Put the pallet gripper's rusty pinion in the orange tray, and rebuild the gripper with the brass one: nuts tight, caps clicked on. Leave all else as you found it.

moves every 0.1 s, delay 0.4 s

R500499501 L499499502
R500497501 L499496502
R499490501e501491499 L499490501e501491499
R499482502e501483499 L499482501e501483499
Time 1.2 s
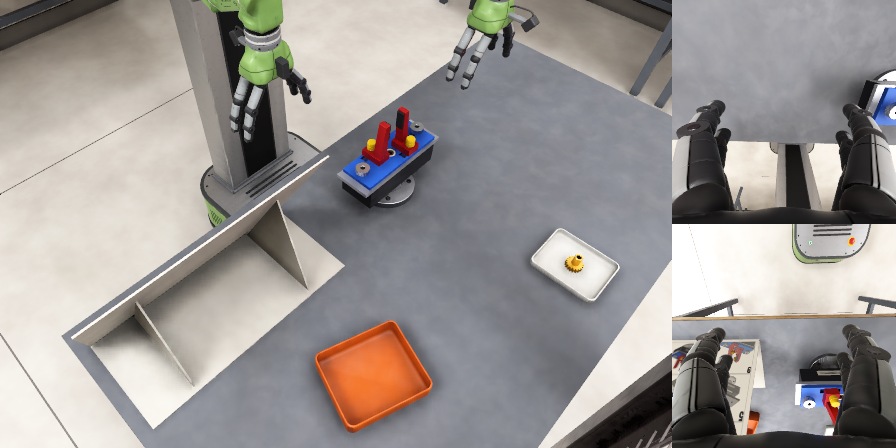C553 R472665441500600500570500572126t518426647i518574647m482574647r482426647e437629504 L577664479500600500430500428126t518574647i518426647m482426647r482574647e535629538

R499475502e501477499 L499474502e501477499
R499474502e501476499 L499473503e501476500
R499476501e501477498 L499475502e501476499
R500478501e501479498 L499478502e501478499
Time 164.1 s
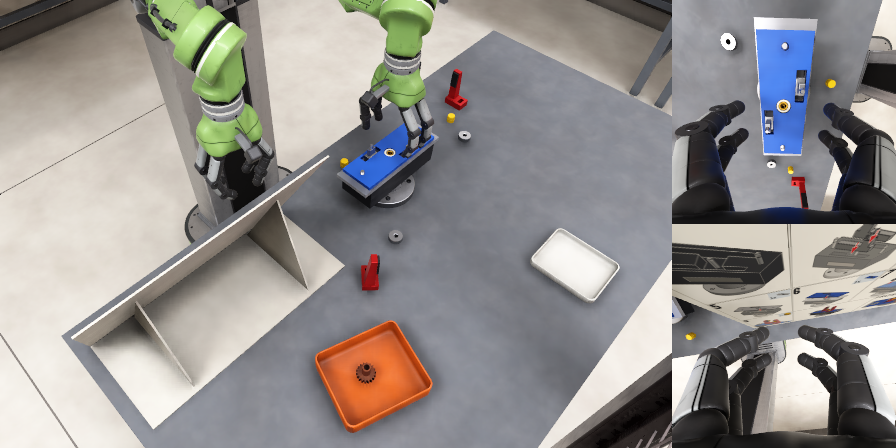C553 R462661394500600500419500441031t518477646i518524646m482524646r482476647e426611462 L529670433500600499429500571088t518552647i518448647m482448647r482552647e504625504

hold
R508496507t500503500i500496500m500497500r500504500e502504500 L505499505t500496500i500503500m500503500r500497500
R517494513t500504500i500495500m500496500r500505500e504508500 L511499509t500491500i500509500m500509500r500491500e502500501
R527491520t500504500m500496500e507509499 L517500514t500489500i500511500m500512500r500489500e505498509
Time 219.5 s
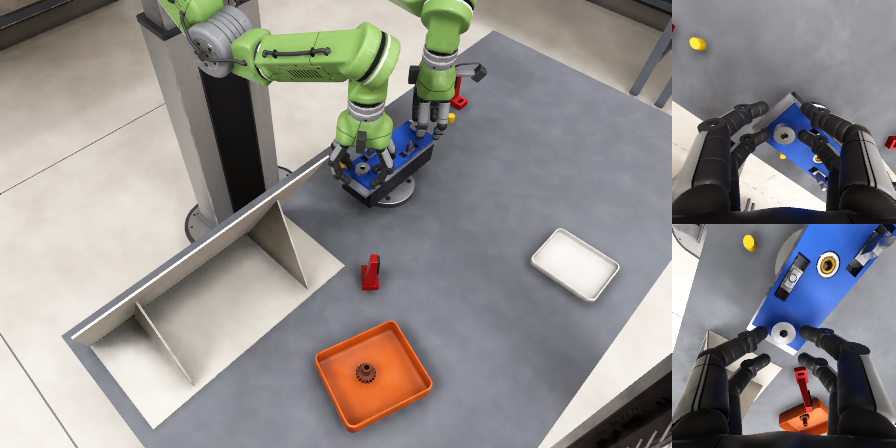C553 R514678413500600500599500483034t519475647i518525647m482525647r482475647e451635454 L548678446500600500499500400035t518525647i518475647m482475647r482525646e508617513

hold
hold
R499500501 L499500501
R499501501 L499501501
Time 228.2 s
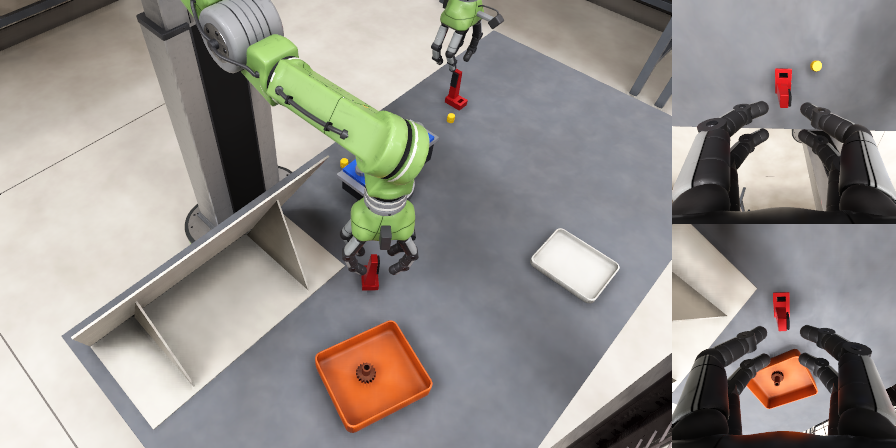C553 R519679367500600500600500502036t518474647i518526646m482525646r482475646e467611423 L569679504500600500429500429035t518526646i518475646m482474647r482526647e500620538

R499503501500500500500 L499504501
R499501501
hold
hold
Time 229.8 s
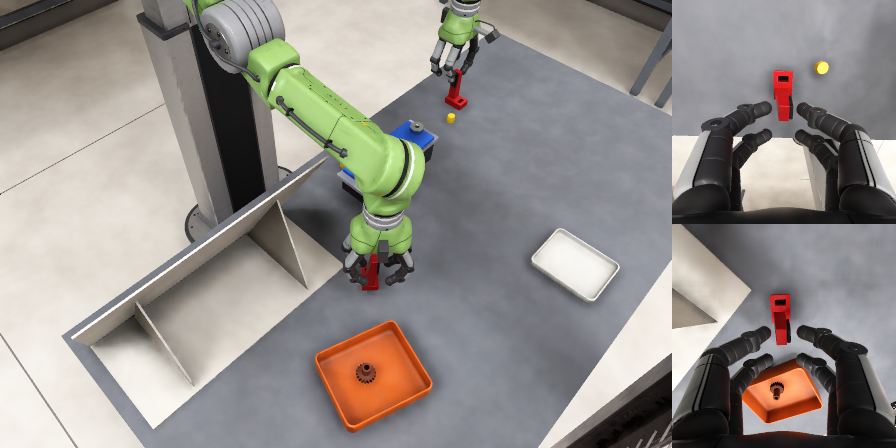C553 R519687367500600500600500501027t518479647i518522646m482522646r482479646e467610423 L570687503500600500429500429026t518521646i518479646m482479647r482521647e500623538

Rt500505500i500495500r500505500 Lt500498500i500505500m500505500r500495500
Rt500499500i500501500m500496501r500505500 Lt500501500i500500499m500505500r500495500
Ri500500499r500505500 L499500501m500505500r500495500
Rm500496500r500505500 Li500499500m500505500r500495500
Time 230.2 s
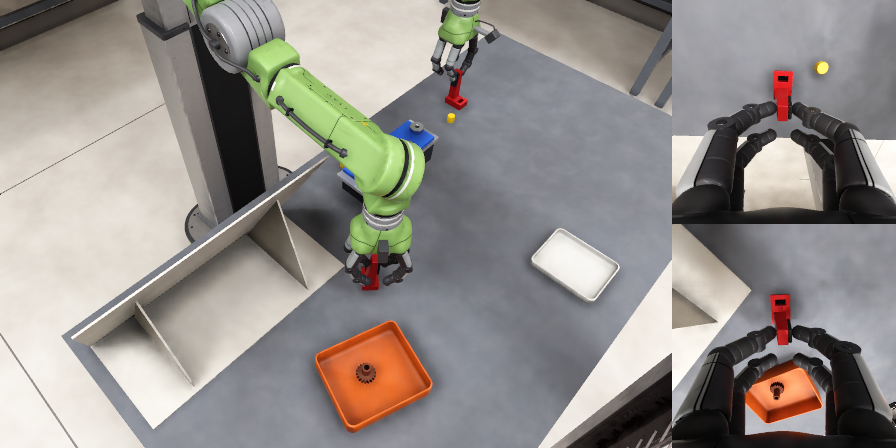C553 R519687367500600500600500501015t518485647i518516647m482518646r482484646e467610423 L570687503500600500429500429015t518515647i518484647m482484647r482516647e500623538

Rm500494500r500505500 Lm500505500r500495500
Rm500494500r500505500 Lt500498499m500501499r500499499
Rm500495500 Lt500485494i500520491m500519490r500481490
Rt500501499r500501499 Lt500472485i500538477m500536475r500464475
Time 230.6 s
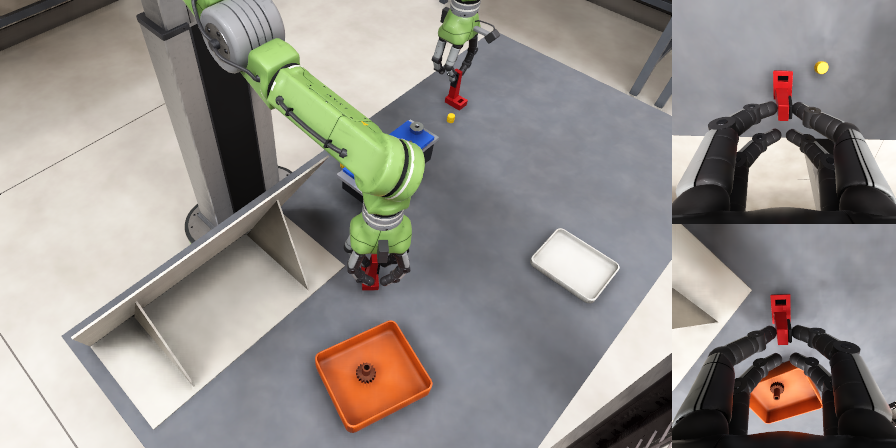C553 R519687367500600500600500501016t518484647i518516647m482514647r482490647e467610423 L570687503500600500429500429015t518516647i518485646m482490647r482510647e500623538

Rt500515494i500481492m500480489r500519489 Lt500465477i500547464m500544462r500456462
Rt500528485i500464478m500464474r500536474 Li500546465m500543463
Rt500535478i500454466m500455461r500544461 Lt500467478
Rt500533478 Lt500468479
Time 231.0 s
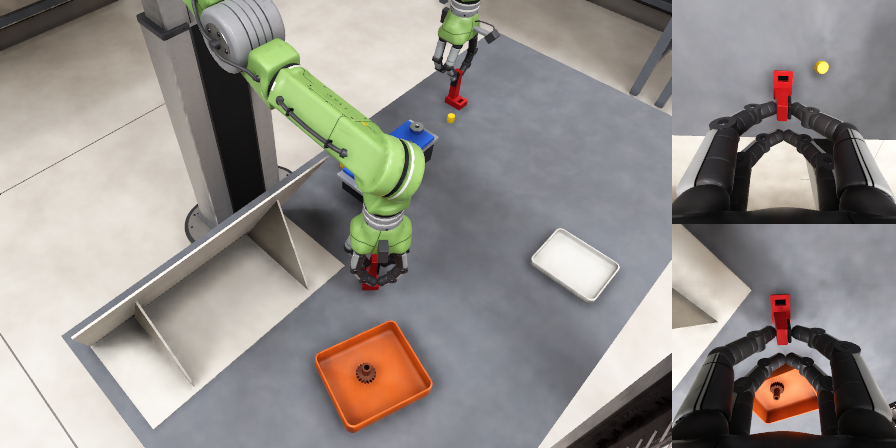C553 R519687367500600500600500501016t518484647i518516646m482509647r482494647e467610423 L569687503500600500429500429011t518513646i518486646m482495645r482505645e500623538

Rr500543462
R498498501m500456463
Rt500532479
R498498501
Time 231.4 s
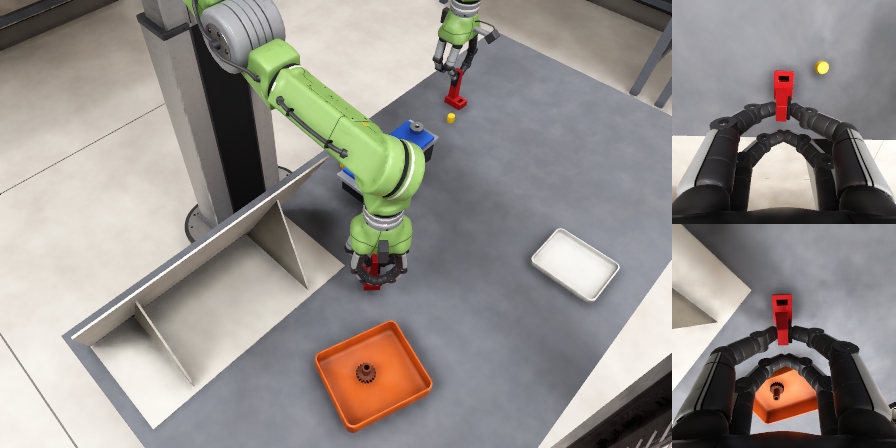C553 R519687367500600500600500501010t518488645i518514645m482506645r482497645e467610423 L570687503500600500429500429009t518511645i518486646m482496645r482504645e500623538

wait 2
R499490502500499500500 L499495501
R499481502500497500500 L499490500
R498470501500494500500 L499485500
R498461502500492500500 L499481499
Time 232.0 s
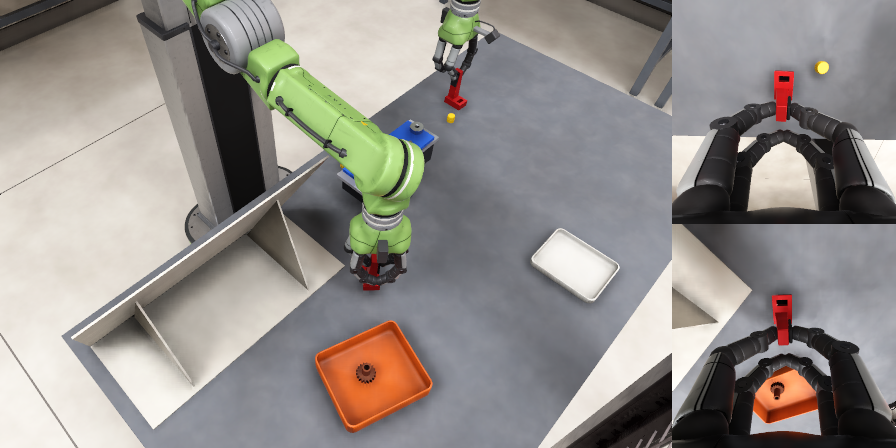C553 R519687367500600500600500501010t518489645i518514645m482506645r482497645e467611423 L570687503500600500429500429009t518511645i518486646m482496645r482504645e500623538

R499451503500488500500 L499477496
R499447507500485500500 L499474491
R499452518501484501500 L499473484
R500461530501483501500 L500474477
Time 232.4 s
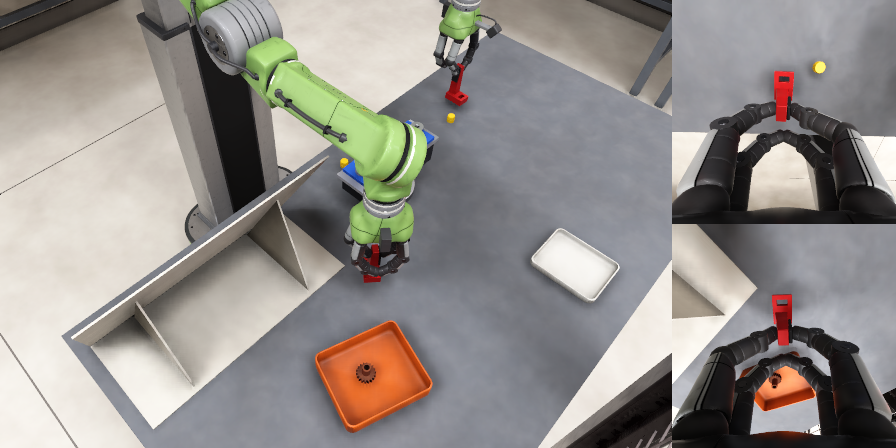C553 R519678367500600500600500507010t518489645i518514645m482506645r482497645e466612424 L570683503500600500429500429009t518511645i518486646m482496645r482504645e500622538

R501475541501482501500 L500474474
R502487550501482501500 L499474474
R501495555501482501500 L499475474
R501499557501482501500e491504532 L499476475e514492485
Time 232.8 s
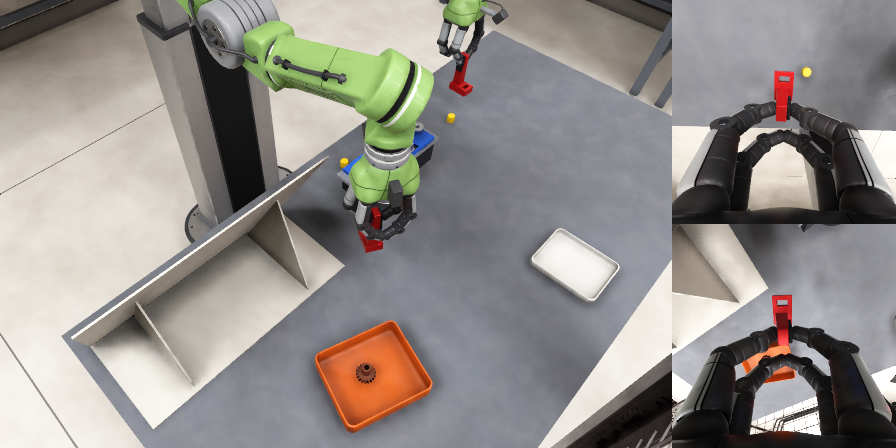C553 R519658372501600499596500528009t518489645i518514645m482506645r482497645e466611426 L569672498501600500429501429009t518511645i518486646m482496645r482504645e502618537

R501501556501483501500e489497532 L499479478
R501501553501485501500e489494529 L499481481
R500501544501489501500e491493523 L499485485
R500500534501493501500e494495516 L499488488
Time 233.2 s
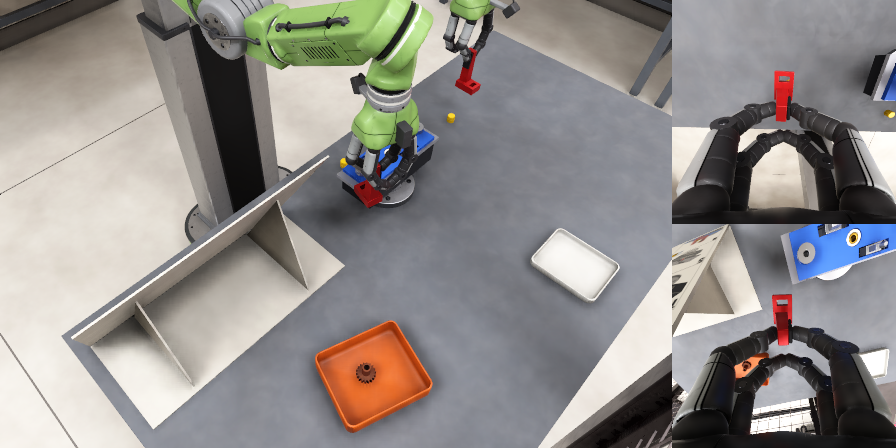C553 R520653393501600499585500552009t518489645i518514645m482506645r482497645e463615438 L570662486500600501429501429009t518511645i518486646m482496645r482504645e507613531

R500500524501495501500e497498510 L499491491
R500500515e499499506 L499493494
R500500508501499500500
L499499500
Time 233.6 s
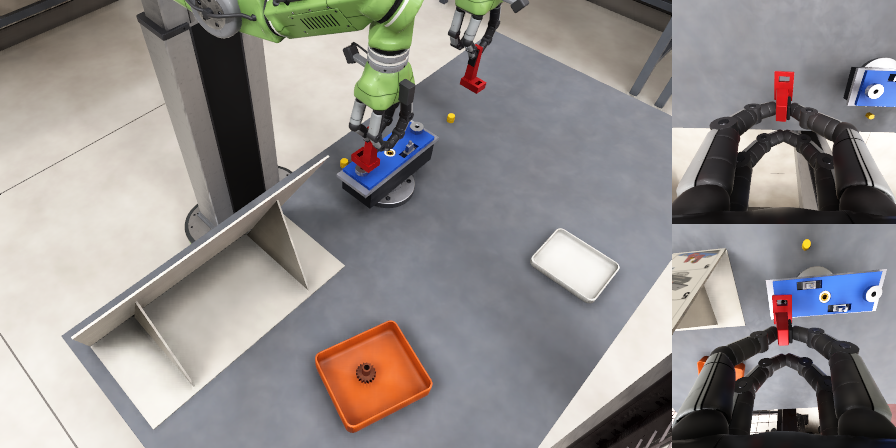C553 R521653413500600499574500568009t518489645i518514645m482506645r482497645e458614451 L569655479500600500429501429009t518511645i518486646m482496645r482504645e511610526

hold
hold
hold
hold
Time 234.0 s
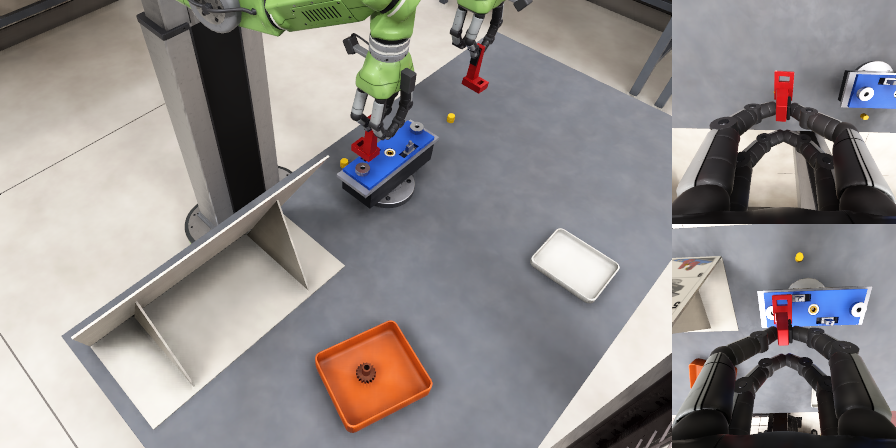C553 R522654418500600500571500570009t518489645i518514645m482506645r482497645e456613454 L570653476500600500429501429009t518511645i518486646m482496645r482504645e512608525

hold
hold
hold
R499500500 Li499547464
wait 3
R505499508499500501500
R511500514
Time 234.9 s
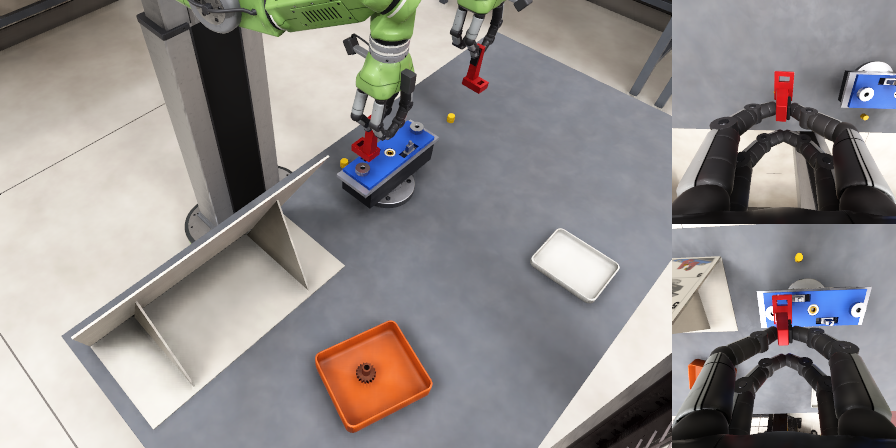C553 R522654418500600500571500570009t518489645i518514645m482506645r482497645e457613454 L570653476500600500429500429009t518511645i518486646m482496645r482504645e512609525

R513502515499500501500
R510504512
R505506507
R500507503500500500500
L498498500
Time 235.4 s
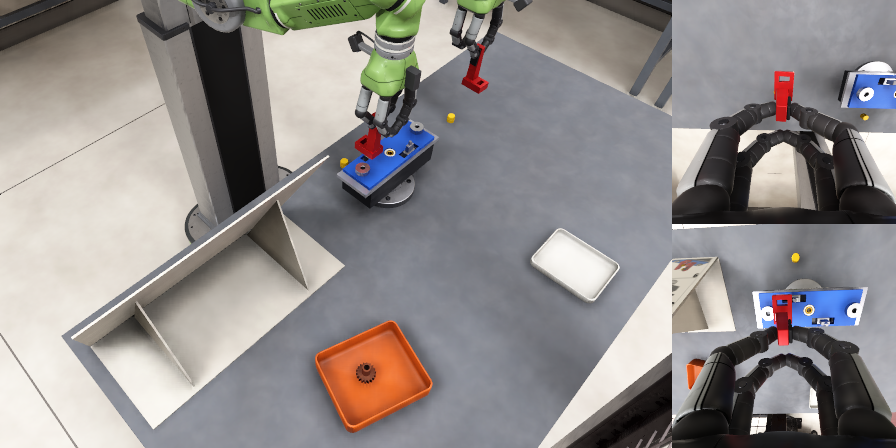C553 R524654421499600499571501570009t518489645i518514645m482506645r482497645e458613455 L569653476500600500429500429009t518511645i518486646m482496645r482504645e512609525

R498500500
hold
R499499500
hold
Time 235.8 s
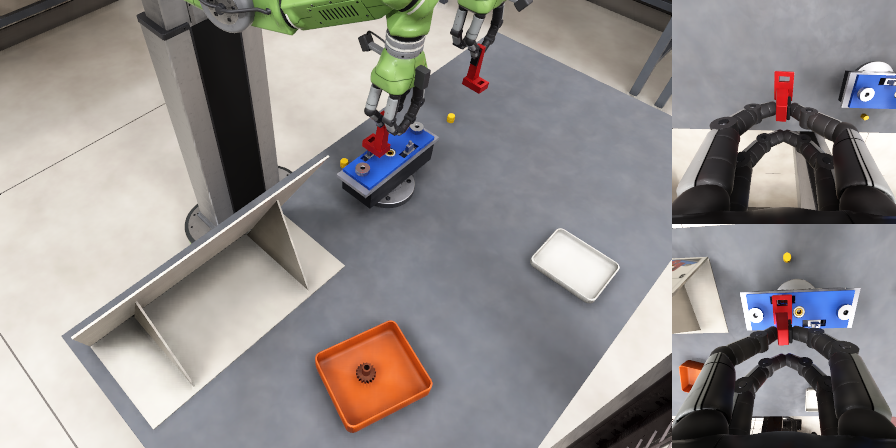C553 R527657424498600499571503570009t518489645i518514645m482506645r482497645e460615456 L570653476500600500429500429009t518511645i518486646m482496645r482504645e512609525

hold
hold
hold
R499500500
hold
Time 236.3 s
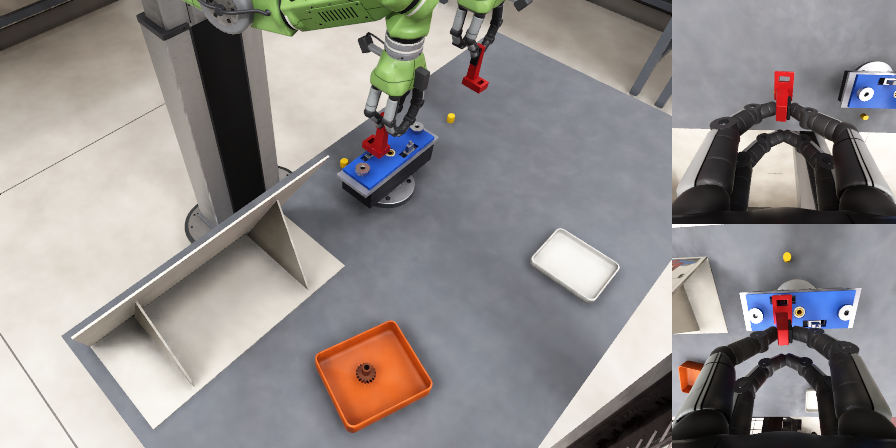C553 R527657424498600499571502570009t518489645i518514645m482506645r482497645e460615456 L570653476500600500429500429009t518511645i518486646m482496645r482504645e512609525

R499501500 Lt501468480i499547464
R499501500 Li499547464
R499501500 Li499547464
R498501501 Li499547464
R498502502 Li499547464
R498503502
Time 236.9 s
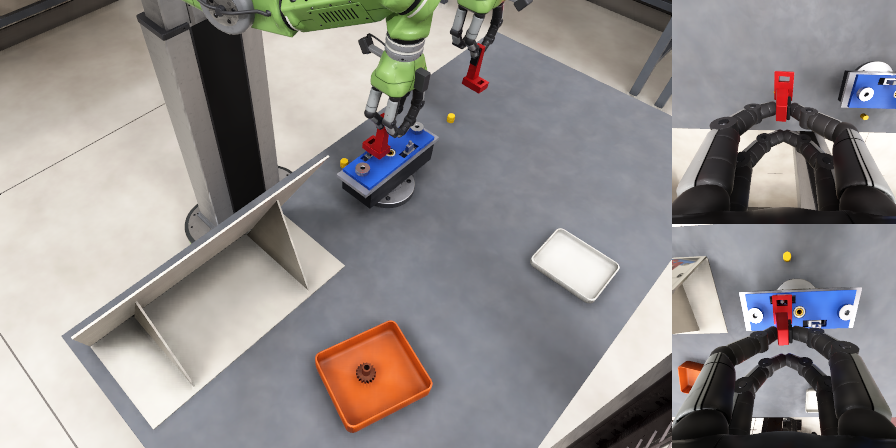C553 R527658424498600499571502570009t518489645i518514645m482506645r482497645e460615456 L570653476500600500429500429009t518511645i518486646m482496645r482504645e512609525

R499503500
R499504500
R499504500
R498504500
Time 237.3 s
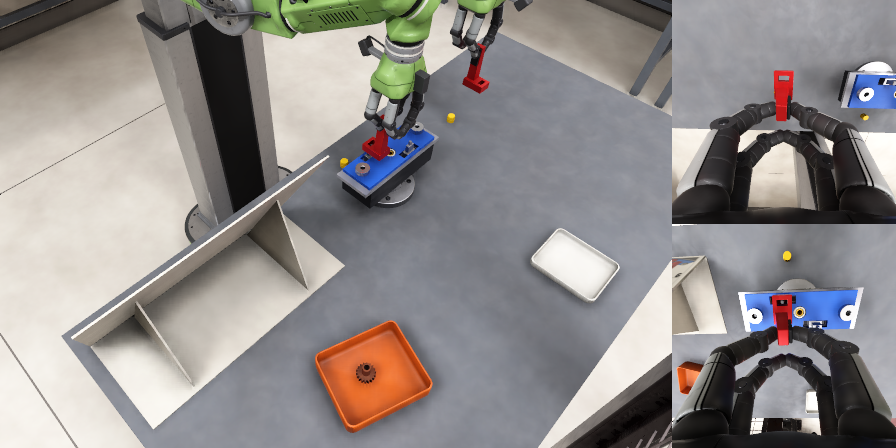C553 R527659424498600499571502570009t518489645i518514645m482506645r482497645e460616456 L570653476500600500429500429009t519511645i518486646m482496645r482504645e512609525

R498504500
R498503501
R499501501
hold
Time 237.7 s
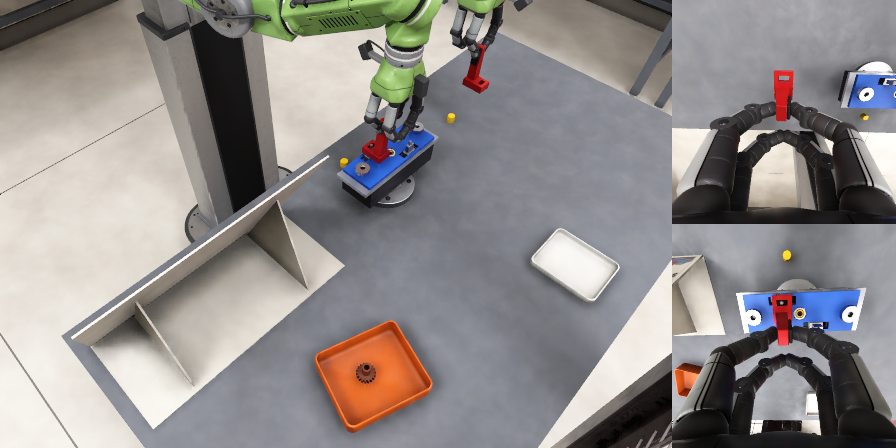C553 R527661424498600499571502570009t518489645i518514645m482506645r482497645e460617456 L570653476500600500429500429009t519511645i518486646m482496645r482504645e512609525

hold
Rt500517492i500473487m500474485r500525485
R498500500500499500500t501500500i500499500m500499500r500501500
Rt500499500i500501500m500501500r500499500
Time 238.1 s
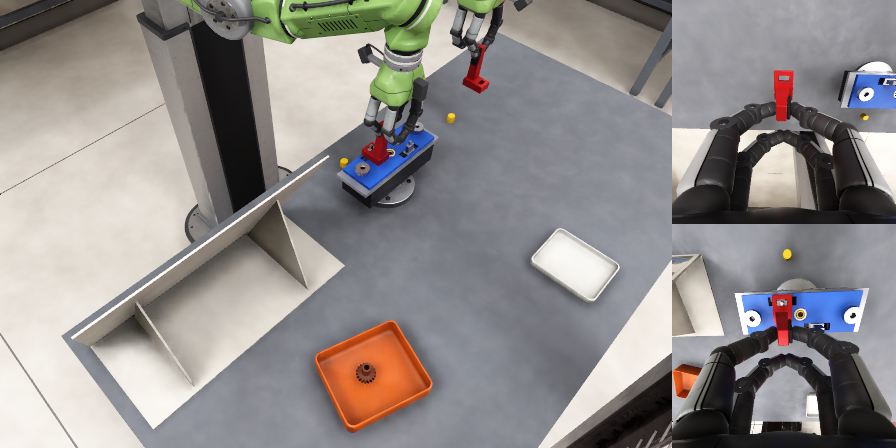C553 R527662424498600499571502570009t518489645i518514645m482506645r482497645e460618456 L570653476500600500429500429009t519511645i518486646m482496645r482504645e512609525

R498501501500500500500t500499500i500501500
Rt500499499i500501499m500501499r500499499
R499498501t500498499i500502499m500502499r500498499
R499489500t500491500i500509500m500512500r500487500
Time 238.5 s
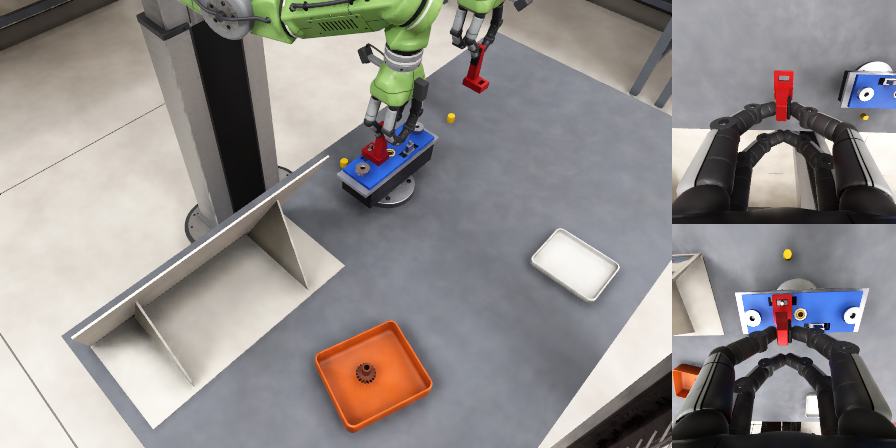C553 R527662424498600499571502571013t519486646i518515646m482508646r482495646e460618456 L570653476500600500429500429009t519511645i518486646m482496645r482504645e512609525

R499480500t500490501i500509501m500512501r500485501
R498477502t500494501i500505501m500510501r500487501
R496479504t500500501i500500501r500493501
R490489510e493491505
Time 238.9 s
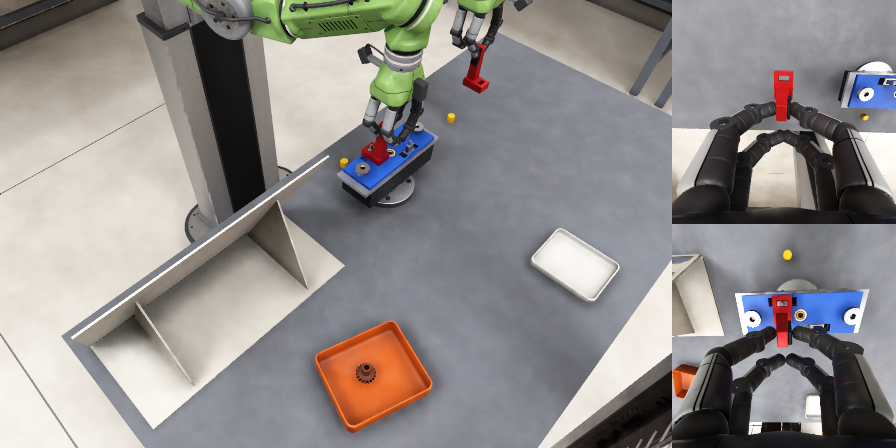C553 R527662424498600499571502570018t519484645i518517645m482510646r482493645e460618456 L570653476500600500429500429009t519511645i518486646m482496645r482504645e512609525

R483500517e484498510
R474508526i500499500m500501500e474508516
R468513532e466512519
R467521534500500499500e461515520
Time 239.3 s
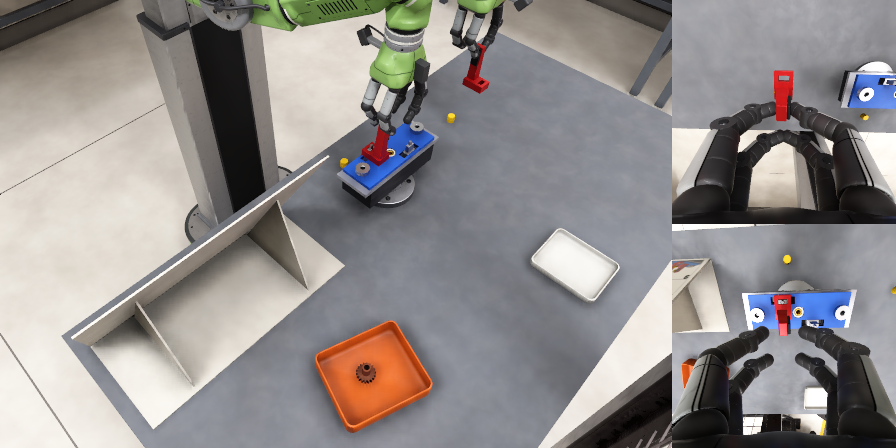C553 R527653425498600498571502570031t519477646i518524646m482521647r482479646e460613456 L570653476500600500429500429009t519511645i518486646m482496645r482504645e512609525

R469530532500500498500
R475540526499500498500
R481546520499499498500
R486549514500499498500
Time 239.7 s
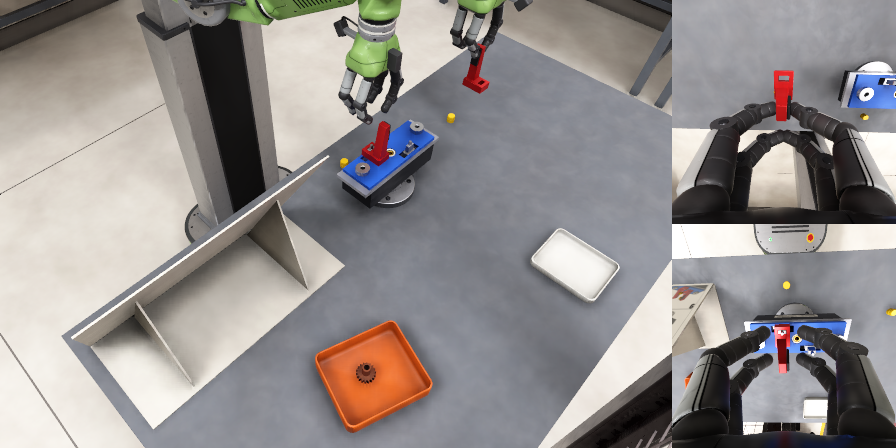C553 R516658436499600498571502570029t519478647i518523646m482522647r482478646e449616463 L570653476500600500429500429009t519511645i518486646m482496645r482504645e512608525

R490549510500500498500
R492543507
R494534505
R495524504
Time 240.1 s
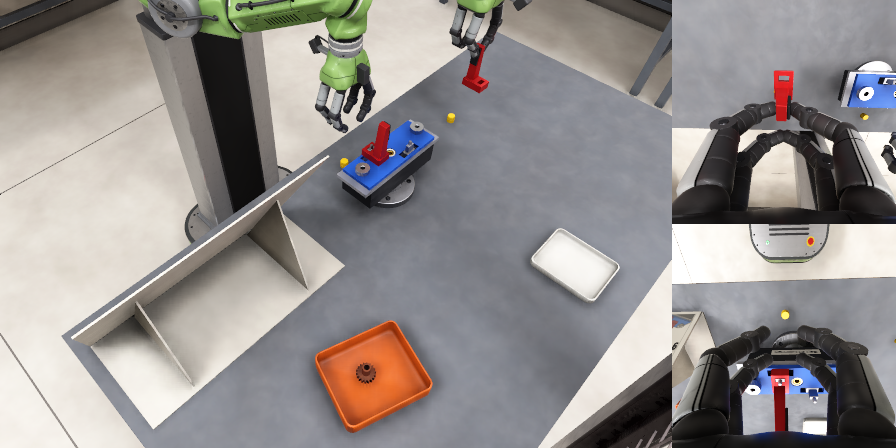C553 R506675447502600497570501571029t519478647i518523646m482522647r482478646e434626470 L569653476500600500429500429009t519511645i518486646m482496645r482504645e512609525

R497515503
R498507502
hold
hold
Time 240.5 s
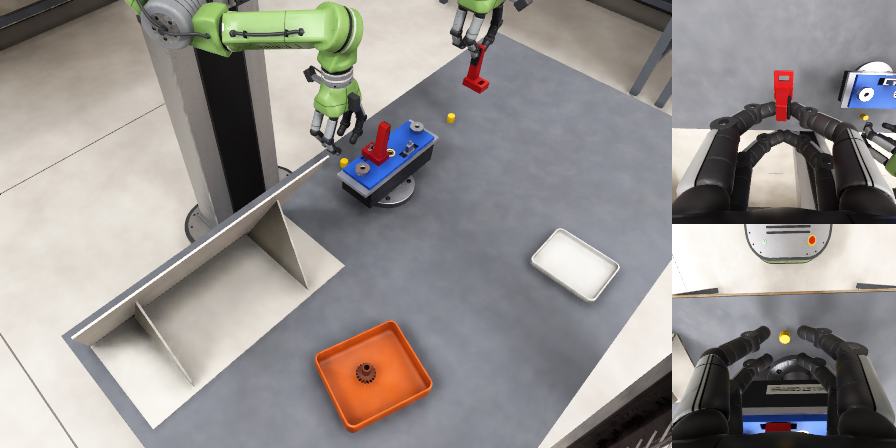C553 R504692449503600497571500571029t519478647i518523646m482522647r482478646e428634472 L570653476500600500429500429009t519511645i518486646m482496645r482504645e512609525

hold
hold
R499506500
R500513499
R500516499
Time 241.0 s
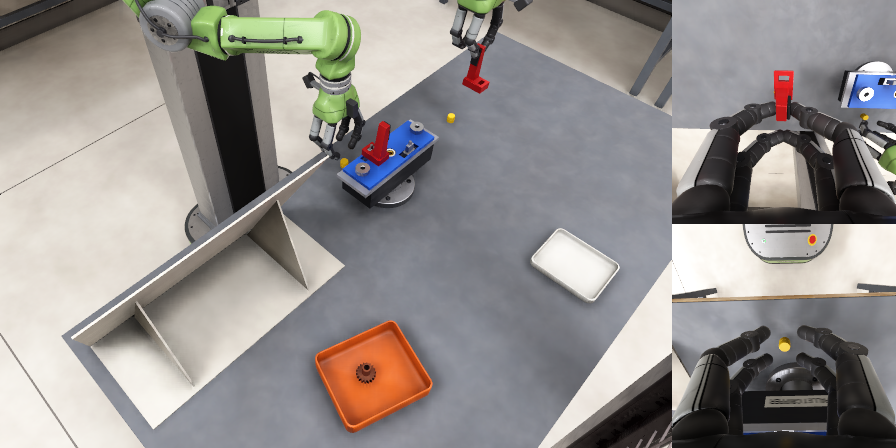C553 R503695450503600497571500571029t519478647i518523646m482522647r482478646e427635472 L570653476500600500429500429009t519511645i518486646m482496645r482504645e512609525

R500515500
R499512501
R499508500499499499500
R499504500
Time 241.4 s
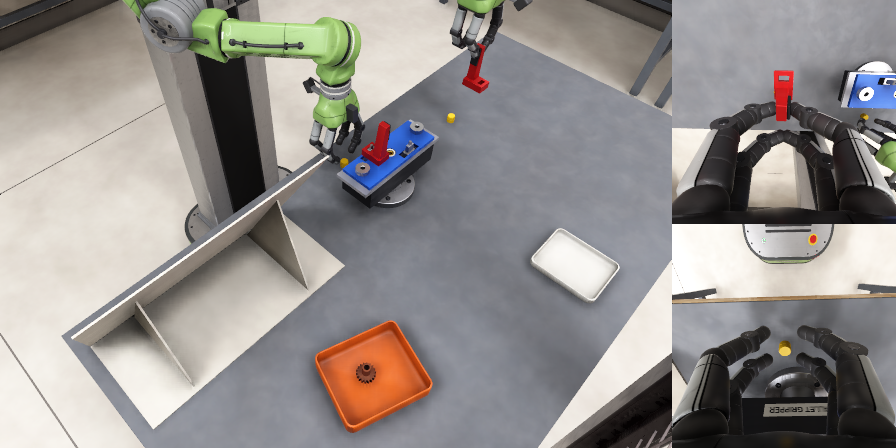C553 R504699450503600497571500571029t519478647i518523646m482522647r482478646e427636472 L570653476500600500429500429009t519511645i518486646m482496645r482504645e512609525

hold
hold
hold
hold
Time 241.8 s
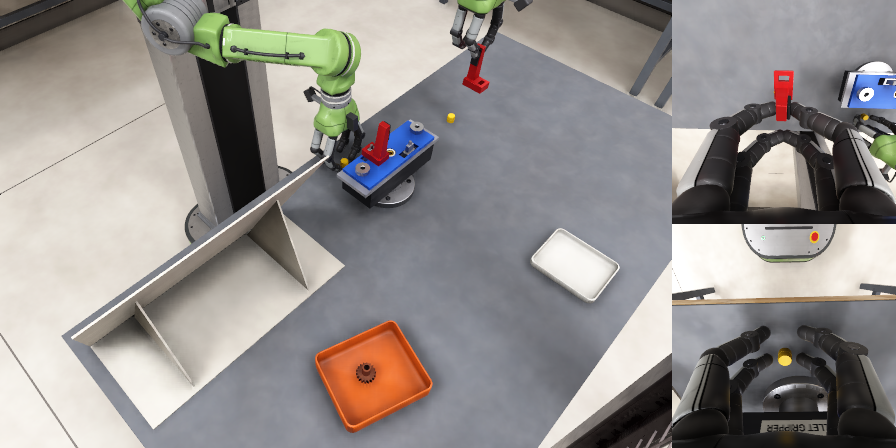C553 R504704450504600496570500571029t519478647i518523646m482522647r482478646e427637472 L570653476500600500429500429009t519511645i518486646m482496645r482504645e512609525

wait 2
Rt500505500i500496500m500495500r500505500
hold
Rt500505500i500496500m500495500r500505500
Rt500505500i500496500m500495500r500505500
Rt500505500i500496500m500495500r500505500 Lt499469480i501547463
Rt500505500i500496500m500495500r500505500
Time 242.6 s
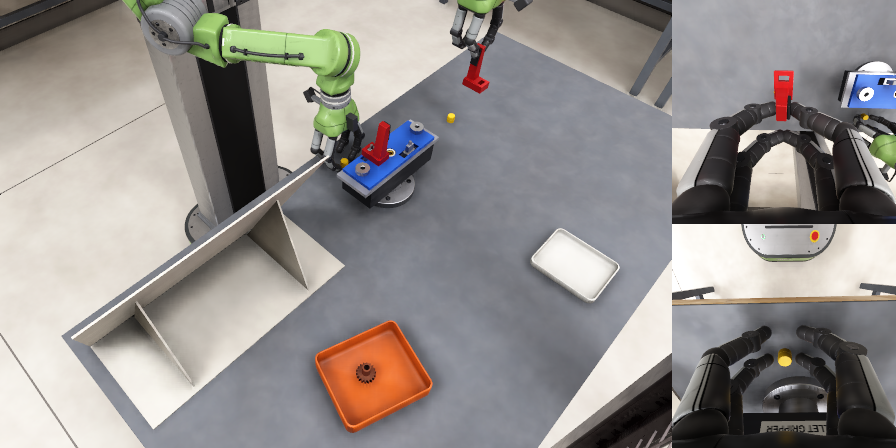C553 R504704450504600496570500571025t519480647i518521646m482520647r482480646e427637472 L570653476500600500429500429009t519511645i518486646m482496645r482504645e512609525

Rt500505500i500496501m500500499r500499500
Rt500505500i500496500m500500499r500499499
Rt500505500i500495500r500500499
Rt500505500i500494500
